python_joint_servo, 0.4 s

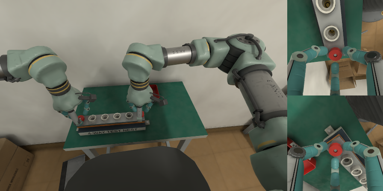R joints 96 21 -92 114 -119 107 129, 410 -41 86, 0 0 -100, -34 94 0, 37, tips 0 -26 147, 23 14 146, -23 13 147. L joints 110 45 -110 121 -109 93 -116, 419 203 87, 0 0 -100, -95 -32 0, 36, tips 0 26 147, 22 -13 147, -23 -13 146. Torso joints 247. Base. Camera 106 -10 504, 69 -10 -72, -14 -99 0
right.servo_j([1.684, 0.370, -1.600, 1.996, -2.068, 1.864, 2.257])
right.gripper.move(0.037)
right.move_thumb(0.000, -0.026, 0.147)
right.move_index(0.023, 0.014, 0.146)
right.move_middle(-0.023, 0.013, 0.147)
left.servo_j([1.917, 0.786, -1.913, 2.115, -1.900, 1.631, -2.031])
left.gripper.move(0.036)
left.move_thumb(0.000, 0.026, 0.147)
left.move_index(0.022, -0.013, 0.147)
left.move_middle(-0.023, -0.013, 0.146)
torso.move(0.247)
base.move(0.000, 0.000, 0.000)

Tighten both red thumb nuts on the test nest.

right.servo_j([1.778, 0.359, -1.717, 1.992, -1.948, 1.715, 1.209])
right.move_thumb(0.000, -0.026, 0.146)
right.move_middle(-0.023, 0.013, 0.146)
left.servo_j([1.830, 0.803, -1.797, 2.116, -1.974, 1.735, -0.960])
left.move_thumb(0.000, 0.025, 0.147)
